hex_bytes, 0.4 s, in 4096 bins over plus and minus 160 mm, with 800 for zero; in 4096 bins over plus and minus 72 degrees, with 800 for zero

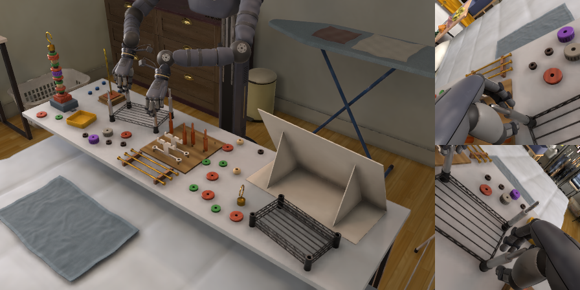R -409 884 1742, 0 100 0, -35 0 -94, 22, tips 15 28 124, 24 65 125, 6 66 125, -10 40 66, -22 40 58. L -259 881 1527, -1 100 0, 34 0 94, 22, tips 15 -29 124, 24 -65 125, 7 -66 126, -10 -40 64, -22 -40 57. Base. Camera 982, 0 57 82, 100 0 0

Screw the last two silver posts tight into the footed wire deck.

8008017FF8047F6692C5F80080080080080080080080080080080080080B7F380B7F88027FA7FF7FF693C5980080080080080080080080080080080280D7FE80380F800800800
